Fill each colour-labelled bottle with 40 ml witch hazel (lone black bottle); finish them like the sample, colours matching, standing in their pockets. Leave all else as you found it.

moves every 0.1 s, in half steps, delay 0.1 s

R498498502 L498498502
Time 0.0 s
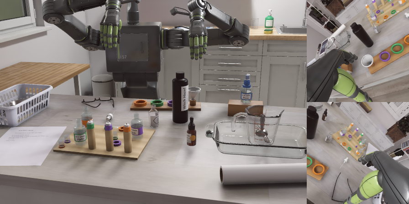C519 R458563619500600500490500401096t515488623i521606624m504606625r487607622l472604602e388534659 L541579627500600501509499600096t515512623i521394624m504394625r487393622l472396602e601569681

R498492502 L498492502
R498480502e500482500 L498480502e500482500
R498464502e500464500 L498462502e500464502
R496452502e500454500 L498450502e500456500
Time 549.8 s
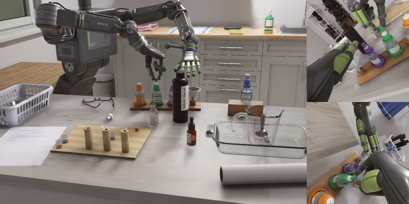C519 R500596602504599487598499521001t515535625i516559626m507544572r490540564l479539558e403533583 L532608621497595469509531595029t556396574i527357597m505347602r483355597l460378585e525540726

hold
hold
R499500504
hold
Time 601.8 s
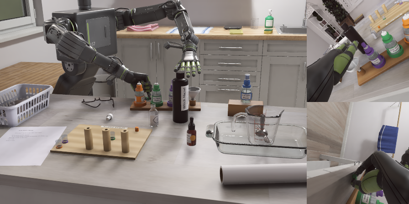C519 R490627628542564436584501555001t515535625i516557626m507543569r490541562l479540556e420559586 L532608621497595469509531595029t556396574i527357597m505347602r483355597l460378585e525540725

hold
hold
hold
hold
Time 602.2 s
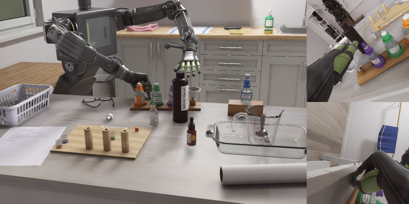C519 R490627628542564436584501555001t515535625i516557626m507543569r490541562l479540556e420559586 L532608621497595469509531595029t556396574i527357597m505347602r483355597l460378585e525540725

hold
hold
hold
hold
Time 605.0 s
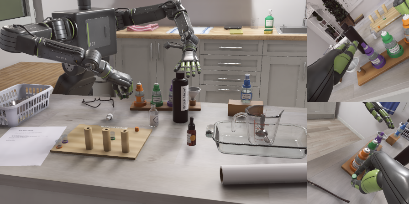C519 R467615599504595531598490517001t515535625i516557626m507543569r490541562l479540556e370551580 L532608621497595469509531595029t556396574i527357597m505347602r483355597l460378585e525540725

R519504459538510512500
R516504468533510510500
R513508472529508509500
R513516472519506506500e538538497
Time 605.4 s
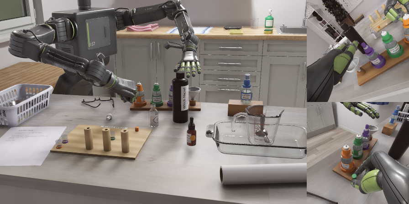C519 R471616591500584554599494508001t515535625i516557626m507543569r490541562l479540556e379556579 L532608621497595469509531595029t556396574i527357597m505347602r483355597l460378585e525540725

R512526470508502503500e536542500
R508530483e526536501
R503526496500502500500e510530503
R498518502e504518501
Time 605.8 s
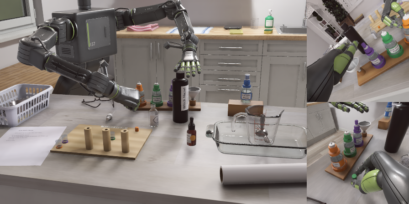C519 R474621584499577564600497505001t515535625i516557626m507543569r490541562l479540556e385563579 L532608621497595469509531595029t556396574i527357597m505347602r483355597l460378585e525540726

R498502502500500500500
R499498504
hold
hold
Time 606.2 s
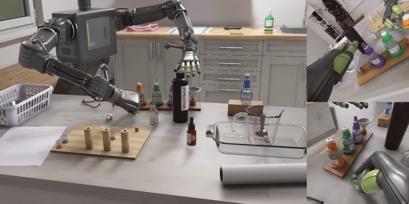C519 R473624584499577564600497505001t515535625i516557626m507543569r490541562l479540556e385565579 L532608621497595469509531595029t556396574i527357597m505347602r483355597l460378585e525540726

hold
hold
hold
hold
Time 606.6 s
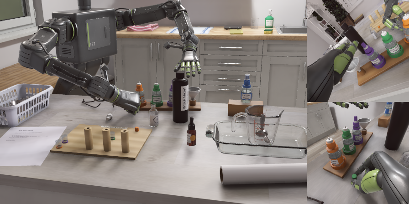C519 R473624584499577564600497505001t515535625i516557626m507543569r490541562l479540556e385565579 L532608621497595469509531595029t556396574i527357597m505347602r483355597l460378585e525540726

hold
hold
hold
hold
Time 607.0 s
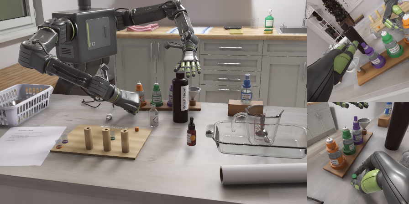C519 R473624584499577564600497505001t515535625i516557626m507543569r490541562l479540556e385565579 L532608621497595469509531595029t556396574i527357597m505347602r483355597l460378585e525540726

hold
hold
hold
hold
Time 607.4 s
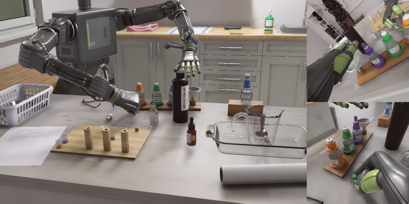C519 R473624584499577564600497505001t515535625i516557626m507543569r490541562l479540556e385565579 L532608621497595469509531595029t556396574i527357597m505347602r483355597l460378585e525540726

hold
hold
hold
hold
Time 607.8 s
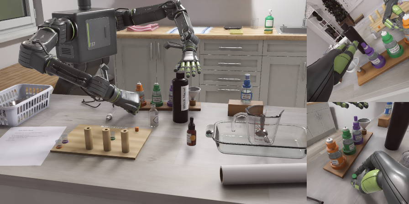C519 R473624584499577564600497505001t515535625i516557626m507543569r490541562l479540556e385565579 L532608621497595469509531595029t556396574i527357597m505347602r483355597l460378585e525540726

hold
hold
hold
hold
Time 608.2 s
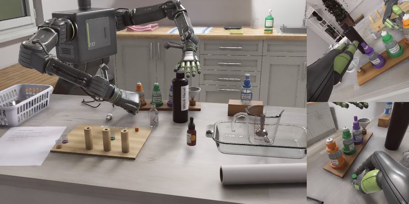C519 R473624584499577564600497505001t515535625i516557626m507543569r490541562l479540556e385565579 L532608621497595469509531595029t556396574i527357597m505347602r483355597l460378585e525540726

hold
hold
hold
hold
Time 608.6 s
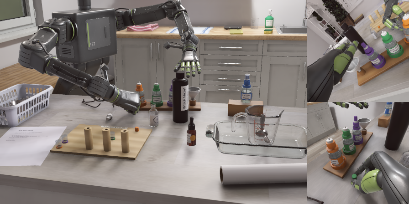C519 R473624584499577564600497505001t515535625i516557626m507543569r490541562l479540556e385565579 L532608621497595469509531595029t556396574i527357597m505347602r483355597l460378585e525540726

hold
hold
hold
hold
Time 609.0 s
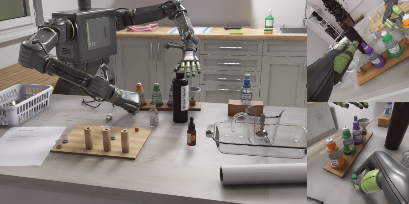C519 R473624584499577564600497505001t515535625i516557626m507543569r490541562l479540556e385565579 L532608621497595469509531595029t556396574i527357597m505347602r483355597l460378585e525540726

hold
hold
hold
hold
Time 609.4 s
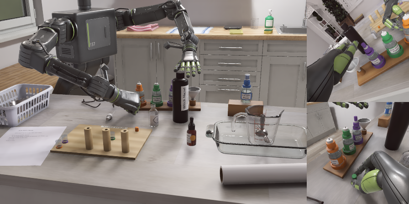C519 R473624584499577564600497505001t515535625i516557626m507543569r490541562l479540556e385565579 L532608621497595469509531595029t556396574i527357597m505347602r483355597l460378585e525540726

hold
hold
hold
hold
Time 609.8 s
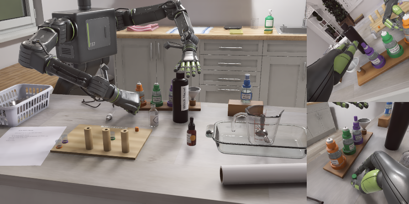C519 R473624584499577564600497505001t515535625i516557626m507543569r490541562l479540556e385565579 L532608621497595469509531595029t556396574i527357597m505347602r483355597l460378585e525540726

hold
hold
hold
hold
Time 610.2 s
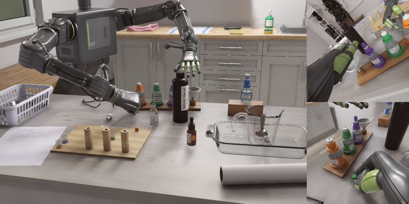C519 R473624584499577564600497505001t515535625i516557626m507543569r490541562l479540556e385565579 L532608621497595469509531595029t556396574i527357597m505347602r483355597l460378585e525540726

hold
hold
hold
hold
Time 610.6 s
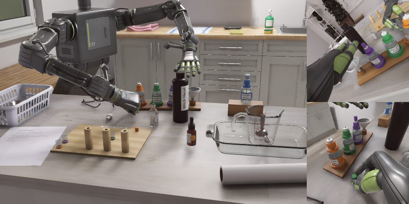C519 R473624584499577564600497505001t515535625i516557626m507543569r490541562l479540556e385565579 L532608621497595469509531595029t556396574i527357597m505347602r483355597l460378585e525540726

hold
hold
hold
hold
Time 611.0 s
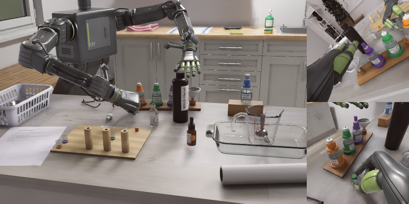C519 R473624584499577564600497505001t515535625i516557626m507543569r490541562l479540556e385565579 L532608621497595469509531595029t556396574i527357597m505347602r483355597l460378585e525540726

hold
hold
hold
hold
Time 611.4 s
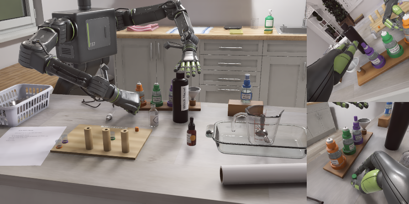C519 R473624584499577564600497505001t515535625i516557626m507543569r490541562l479540556e385565579 L532608621497595469509531595029t556396574i527357597m505347602r483355597l460378585e525540726

hold
hold
hold
hold
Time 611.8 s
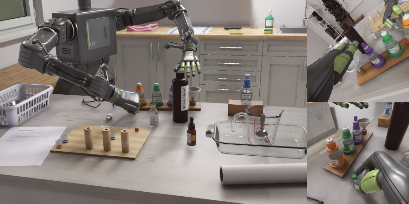C519 R473624584499577564600497505001t515535625i516557626m507543569r490541562l479540556e385565579 L532608621497595469509531595029t556396574i527357597m505347602r483355597l460378585e525540726

hold
hold
hold
R500502502t502506498i501494498r500501499l500500499
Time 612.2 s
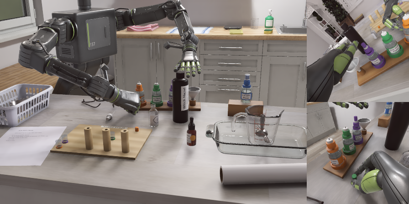C519 R473624584499577564600497505001t515535625i516557626m507543569r490541562l479540556e385565579 L532608621497595469509531595029t556396574i527357597m505347602r483355597l460378585e525540726

R500506502t501505499i501495499
R500506504l501500500e506514501
R499506504m500500501r500499501e504518501
R498508502t500504499l500500502
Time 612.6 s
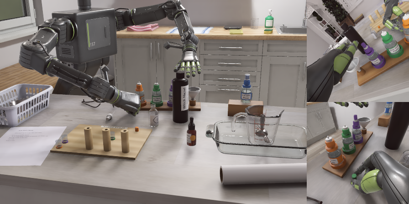C519 R474625584499577564600497505001t516535625i516558627m507543569r490542561l479540555e385567579 L532608621497595469509531595029t556396574i527357597m505347602r483355597l460378585e525540726

R500508502m500500502r500499502
R500508504
R499496504i500496499
Rt498504499m500500501
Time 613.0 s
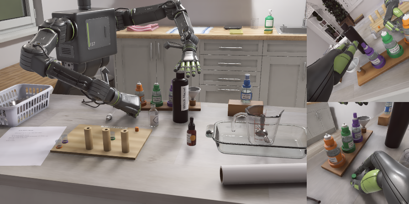C519 R474626584500577564600497504001t517534625i516557627m507543570r490540563l478540557e385568579 L532608621497595469509531595029t556396574i527357597m505347602r483355597l460378585e525540726

Rr500500501
hold
hold
hold
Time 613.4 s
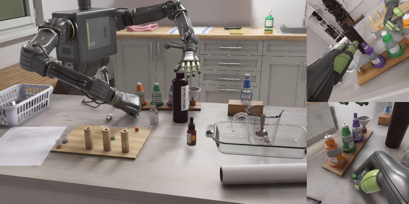C519 R474626584499577564600497505001t515534625i516558627m507543571r490540564l478540557e385568579 L532608621497595469509531595029t556396574i527357597m505347602r483355597l460378585e525540726

Rl501499501
hold
hold
hold
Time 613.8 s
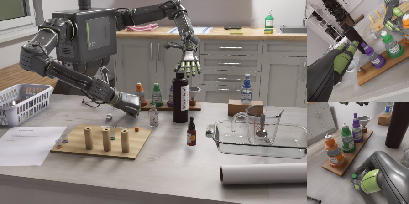C519 R473626584499577564600497505001t515534625i516558627m507543571r490540564l479539558e385568579 L532608621497595469509531595029t556396574i527357597m505347602r483355597l460378585e525540726

R500498502500498500500t500502499i501497499
Rt500501500i500499500
Rt500498500i500502500
R499498504t500496500i499504500
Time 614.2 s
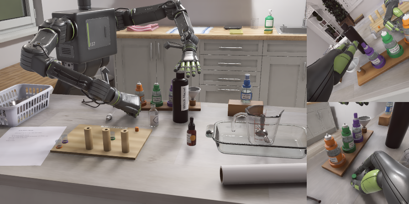C519 R474626584499577564600497505001t515534625i516558627m507543571r490540564l479539558e386568579 L532608621497595469509531595029t556396574i527357597m505347602r483355597l460378585e525540726

Rt500491500i499510499
Rt499489499m500500502r500500501l500500501
Rt499490499i500506499r500500502
Rt499493499
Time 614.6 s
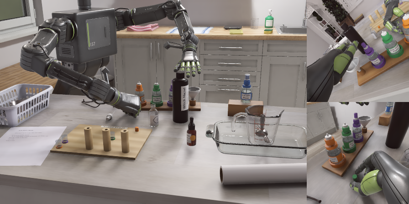C519 R473626584499577564600497505012t516527625i515566626m507543572r490540564l479539558e386568579 L532608621497595469509531595029t556396574i527357597m505347602r483355597l460378585e525540726

Rm499500501l500500501
Ri500499500
hold
Rt500501501
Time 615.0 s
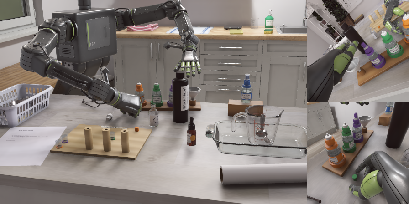C519 R473626584499577564600497505019t515521624i515567626m506543574r490540566l479539559e386568579 L532608621497595469509531595029t556396574i527357597m505347602r483355597l460378585e525540726

hold
Rt500502501
Rt499503500
hold
